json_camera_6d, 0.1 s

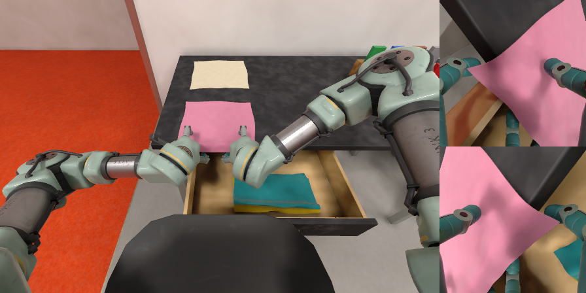R 71 4 634, 0 -16 99, 0 99 16, 79, tips 0 -48 146, 41 24 147, -41 24 147. L -97 3 634, 1 -15 99, 1 -99 -15, 79, tips 0 47 147, 41 -24 147, -41 -24 146. Base. Head 0 49. Camera 1263, 0 -66 -75
{"right": {"position": [0.071, 0.004, 0.634], "rotation": [1.000, 0.003, 0.000, -0.003, 0.988, 0.156], "gripper": 0.079, "thumb": [0.000, -0.048, 0.146], "index": [0.041, 0.024, 0.147], "middle": [-0.041, 0.024, 0.147]}, "left": {"position": [-0.097, 0.003, 0.634], "rotation": [-1.000, -0.007, 0.006, 0.006, -0.988, -0.154], "gripper": 0.079, "thumb": [0.000, 0.047, 0.147], "index": [0.041, -0.024, 0.147], "middle": [-0.041, -0.024, 0.146]}, "base": [0.000, 0.000, 0.000], "head": [0.001, 0.849]}

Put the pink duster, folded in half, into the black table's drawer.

{"right": {"position": [0.072, 0.003, 0.628], "rotation": [1.000, 0.008, -0.005, -0.008, 0.989, 0.149], "gripper": 0.070, "thumb": [0.000, -0.043, 0.146], "index": [0.037, 0.021, 0.147], "middle": [-0.038, 0.021, 0.147]}, "left": {"position": [-0.100, 0.003, 0.628], "rotation": [-1.000, 0.000, 0.001, 0.000, -0.988, -0.153], "gripper": 0.071, "thumb": [0.000, 0.043, 0.147], "index": [0.038, -0.022, 0.147], "middle": [-0.038, -0.021, 0.146]}, "base": [0.000, 0.000, 0.000], "head": [0.001, 0.849]}
